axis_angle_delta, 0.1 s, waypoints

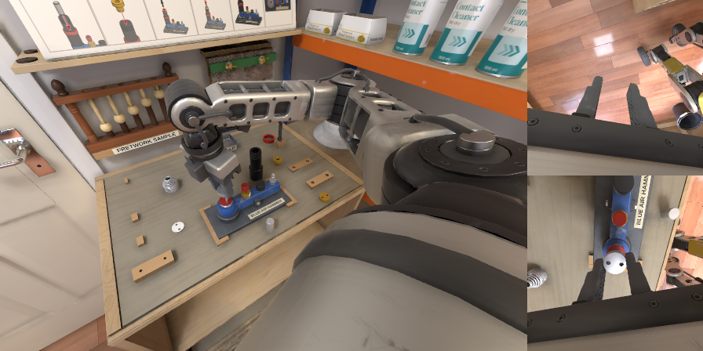R 372 -241 126, 1 -15 -99, -100 -4 0, 29. L 310 309 239, 0 0 -100, -71 -70 0, 35. Base. Head -49 44. Camera 94 -62 472, 47 -54 -69, -75 -66 0

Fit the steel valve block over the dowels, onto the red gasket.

right position: 0.1 0.0 -0.7; gripper: 2.1
left position: 0.0 0.0 -0.1; rotation: 0.09 0.01 1.00 0.5
base: 0.0 0.0 0.0
head: 0.3 0.0
